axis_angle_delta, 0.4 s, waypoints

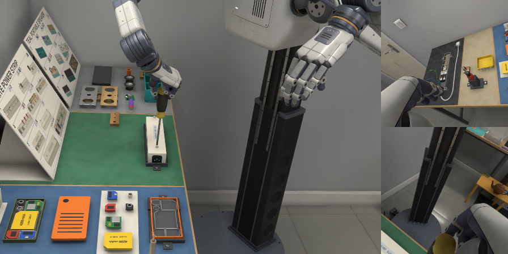R 419 -32 237, -8 -26 -96, -94 34 -2, 14, tips 16 27 124, 16 68 125, 6 45 63, -10 43 56, -22 41 51. L 428 455 466, 0 0 -100, -100 0 0, 96, tips 15 12 123, 21 -106 124, 4 -106 125, -13 -107 122, -28 -104 102. Base. Camera 1181 961 846, -58 -65 -49, -78 62 10

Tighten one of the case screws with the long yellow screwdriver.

right position: -0.4 -0.3 -0.8; rotation: -0.52 -0.30 -0.80 0.3; gripper: 0.1; thumb: 0.3 2.5 -0.9; index: 0.3 -2.4 -0.8; middle: 0.0 0.0 0.1; ring: 0.0 -0.1 0.1; little: 0.1 0.0 0.1
left position: 0.0 0.0 0.0
base: 0.0 0.1 0.0
